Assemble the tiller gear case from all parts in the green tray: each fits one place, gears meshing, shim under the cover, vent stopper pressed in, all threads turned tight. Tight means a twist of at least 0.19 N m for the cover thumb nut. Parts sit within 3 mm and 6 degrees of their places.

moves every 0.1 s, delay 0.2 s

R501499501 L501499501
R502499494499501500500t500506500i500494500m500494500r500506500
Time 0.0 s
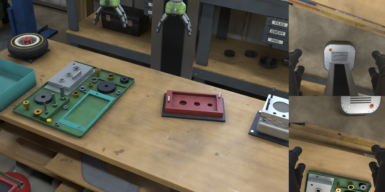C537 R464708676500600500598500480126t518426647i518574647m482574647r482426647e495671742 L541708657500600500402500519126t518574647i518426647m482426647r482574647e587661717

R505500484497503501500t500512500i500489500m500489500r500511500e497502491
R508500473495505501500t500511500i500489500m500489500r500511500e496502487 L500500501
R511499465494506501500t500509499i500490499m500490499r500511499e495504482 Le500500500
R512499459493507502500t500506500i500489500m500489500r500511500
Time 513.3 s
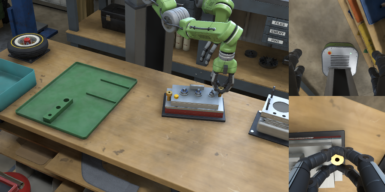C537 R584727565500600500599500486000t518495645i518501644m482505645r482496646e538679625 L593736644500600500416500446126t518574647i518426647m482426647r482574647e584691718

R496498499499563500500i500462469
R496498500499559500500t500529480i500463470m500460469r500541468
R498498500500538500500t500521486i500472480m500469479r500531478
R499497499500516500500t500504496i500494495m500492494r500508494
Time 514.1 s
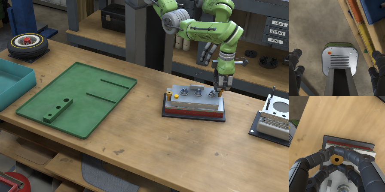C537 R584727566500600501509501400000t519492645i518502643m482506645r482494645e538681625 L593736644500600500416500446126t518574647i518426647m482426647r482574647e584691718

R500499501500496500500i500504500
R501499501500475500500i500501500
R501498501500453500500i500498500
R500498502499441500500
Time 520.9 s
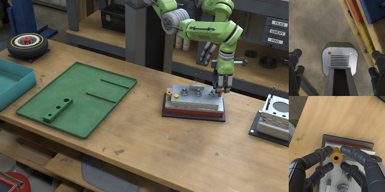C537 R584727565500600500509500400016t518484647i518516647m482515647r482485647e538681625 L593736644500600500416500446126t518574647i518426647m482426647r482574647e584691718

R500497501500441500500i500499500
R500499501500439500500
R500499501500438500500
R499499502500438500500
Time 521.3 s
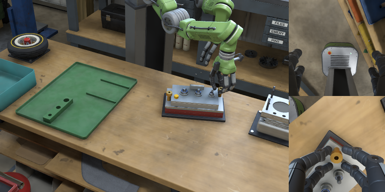C537 R584726565500600500560500420017t519484647i518517646m482516647r482484647e538680625 L593736644500600500416500446126t518574647i518426647m482426647r482574647e584691718

R499499501500438500500
R499500501500438500500
R500499501499438500500
R500499501499439500500
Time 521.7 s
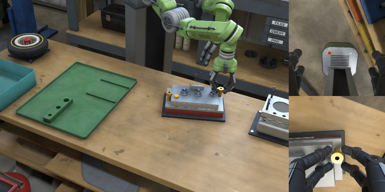C537 R584727565500600500600500497017t519484647i518517646m482516647r482484647e538679625 L593736644500600500416500446126t518574647i518426647m482426647r482574647e584691718

R499499502500438500500
R499498501500438500500
R499499501500438500500
R500499501500439500500
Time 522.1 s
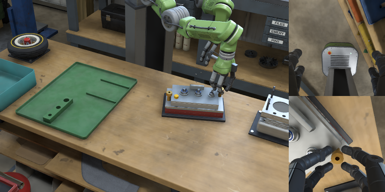C537 R584727565500600500573500568017t519484647i518516646m482516647r482484647e538678626 L593736644500600500416500446126t518574647i518426647m482426647r482574647e584691718

R500499501500438500500
R499499501499438500500
R499499501499438500500
R499499501500439500500
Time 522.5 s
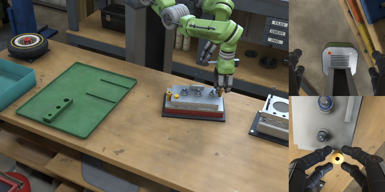C537 R585726565500600500482500598017t519484647i518516646m482516647r482484647e538675626 L593736644500600500416500446126t518574647i518426647m482426647r482574647e584691718

R500499501500438500500
R499500501499438500500
R499499501499438500500
R500499501500439500500
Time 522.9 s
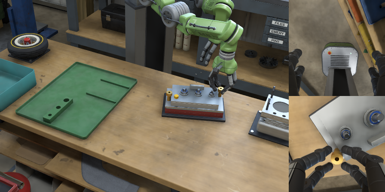C537 R584726565500600500412500548017t519484647i518516646m482516647r482484647e538673626 L593736644500600500416500446126t518574647i518426647m482426647r482574647e584691718

R500499501500439500500
R499499501500438500500
R499499501500438500500
R499499501500442500500t500503500i500498500m500497500r500503500
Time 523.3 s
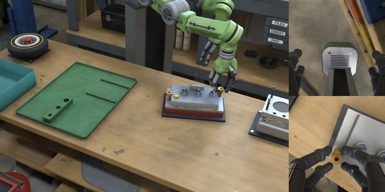C537 R585726565500600500407500463017t519484647i518516646m482516647r482484647e537670626 L593736644500600500416500446126t518574647i518426647m482426647r482574647e584691718

R499501501500463500500t500505500i500495500m500495500r500505500
R500502501500486500500t500505500m500495500r500505500
R499501501t500505500i500495500m500495500r500505500
R498499502t500505500i500495500m500495500r500505500
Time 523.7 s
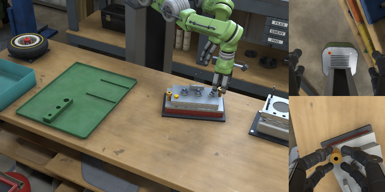C537 R584726565500600500456500410014t519486647i518516646m482514647r482485647e537667627 L593736644500600500416500446126t518574647i518426647m482426647r482574647e584691718

R497499502t500505500i500495500m500495500r500505500
R496499502500504500500t500505500i500495500m500495500r500506500
R497500502500524500500t500502499i500498499m500498499r500502499
R498500503500547500500t499513493i500482490m500482490r500518490
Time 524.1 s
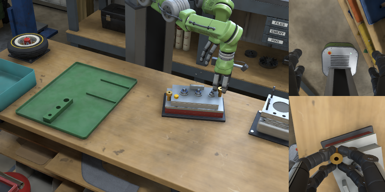C537 R584727566500600500460500408002t519491647i518510647m482509647r482491647e537667627 L593736644500600500416500446126t518574647i518426647m482426647r482574647e584691718

R499500503500560500500t499524485i500467478m500467477r500533477e501504500 Le500501499
R500500503500563500500t499532478i500458467m500458466r500542466
R500499504500563500500t499527481i500463470m500459467r500541467
R500499504500563500500i500463471r500540468
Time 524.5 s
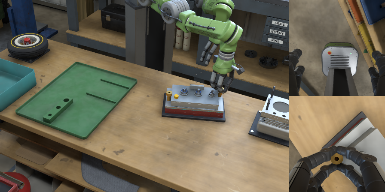C537 R584727566500600500425500433000t519494646i518506645m482505646r482495646e537669627 L593736644500600500416500446126t518574647i518426647m482426647r482574647e584691718

R501499503500563500500
R502499503500563500500
R502499502500562500500
R502499501500563499500m500461469r500538469
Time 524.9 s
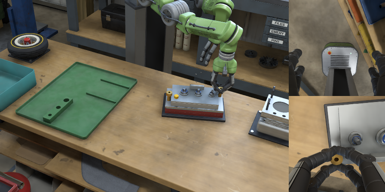C537 R584727566500600500404500528000t519497645i518504644m482505645r482496645e537672627 L593736644500600500416500446126t518574647i518426647m482426647r482574647e584691718

R502499501500563499500
R502499500500563500500
R502499500501562500500
R502499499500562500500
